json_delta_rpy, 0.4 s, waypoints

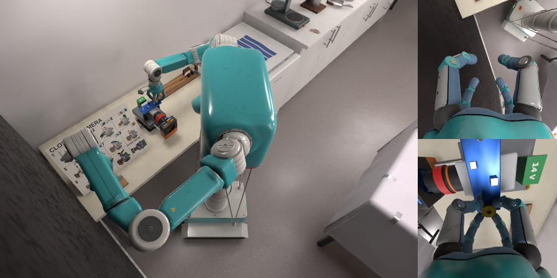R 365 -314 988, 3 -2 -100, -11 -99 2, 25, tips 0 -18 122, 21 0 123, 0 21 122, -18 0 122. L 442 300 1261, 0 0 -100, -29 -96 0, 53, tips 0 33 123, 33 0 123, 0 -33 123, -33 0 123. Base. Camera 137 676 2064, -4 -56 -83, -100 1 4

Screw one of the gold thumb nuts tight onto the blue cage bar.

{"right": {"position": {"x": 0.8, "y": 0.0, "z": 7.6}, "rotation": {"roll": 0.0, "pitch": -0.1, "yaw": 0.1}, "grip": 0.22, "thumb": {"thumb_x": 0.0, "thumb_y": -2.0, "thumb_z": 0.0}, "index": {"index_x": 0.3, "index_y": 0.0, "index_z": 0.8}, "middle": {"middle_x": 0.0, "middle_y": 0.0, "middle_z": 1.0}, "ring": {"ring_x": -2.1, "ring_y": 0.0, "ring_z": 0.5}}, "left": {"position": {"x": 0.1, "y": 0.0, "z": 0.0}, "thumb": {"thumb_x": 0.0, "thumb_y": 0.1, "thumb_z": 0.0}, "index": {"index_x": -0.4, "index_y": 0.0, "index_z": 0.1}, "middle": {"middle_x": 0.0, "middle_y": 0.1, "middle_z": 0.1}, "ring": {"ring_x": 0.1, "ring_y": 0.0, "ring_z": 0.1}}}
